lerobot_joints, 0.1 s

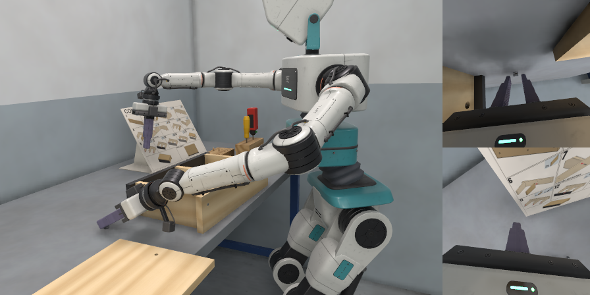R joints 92 29 -90 50 -88 82 -96, 656 -258 125, 15 9 -98, -87 -46 -17, 0. L joints 58 49 -78 74 -88 13 -20, 698 244 25, 75 -43 -49, 50 87 -1, 30. Torso joints 318. Base. Camera 435 1181 420, -5 -98 -21, -100 6 -3
{"right_j1.pos": 91.6, "right_j2.pos": 28.8, "right_j3.pos": -89.6, "right_j4.pos": 50.5, "right_j5.pos": -88.3, "right_j6.pos": 82.0, "right_j7.pos": -96.3, "right_grip.pos": 0, "left_j1.pos": 58.3, "left_j2.pos": 48.6, "left_j3.pos": -78.5, "left_j4.pos": 73.6, "left_j5.pos": -88.1, "left_j6.pos": 12.5, "left_j7.pos": -19.8, "left_grip.pos": 23, "t1.pos": 317.7, "forward.pos": 0.0, "left.pos": 0.0, "turn_left.pos": 0.0}

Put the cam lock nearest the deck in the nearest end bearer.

{"right_j1.pos": 91.6, "right_j2.pos": 28.8, "right_j3.pos": -89.6, "right_j4.pos": 50.4, "right_j5.pos": -88.2, "right_j6.pos": 82.0, "right_j7.pos": -96.4, "right_grip.pos": 0, "left_j1.pos": 58.1, "left_j2.pos": 48.4, "left_j3.pos": -78.1, "left_j4.pos": 73.1, "left_j5.pos": -87.4, "left_j6.pos": 12.6, "left_j7.pos": -20.8, "left_grip.pos": 23, "t1.pos": 317.7, "forward.pos": 0.0, "left.pos": 0.0, "turn_left.pos": 0.0}
